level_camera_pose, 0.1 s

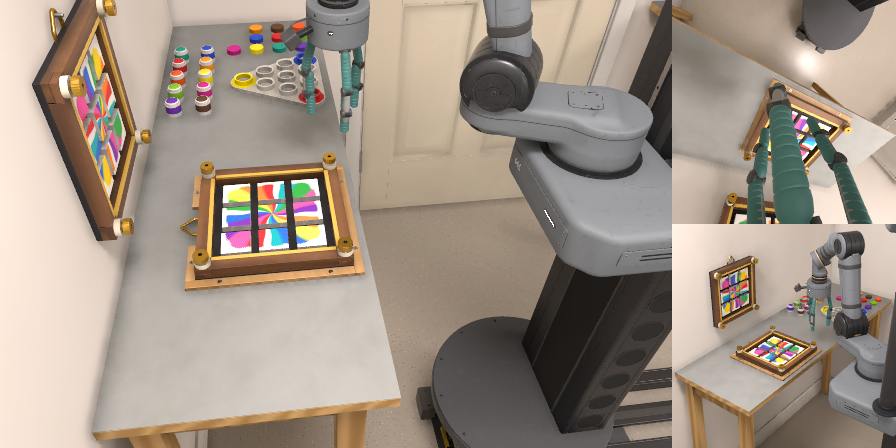R 1 548 870, -1 100 1, 97 1 -23, 78. Camera 700, 0 69 72, 100 0 0
R500637467499600501597501477078

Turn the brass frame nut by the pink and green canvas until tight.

R501632467500600501600500501090
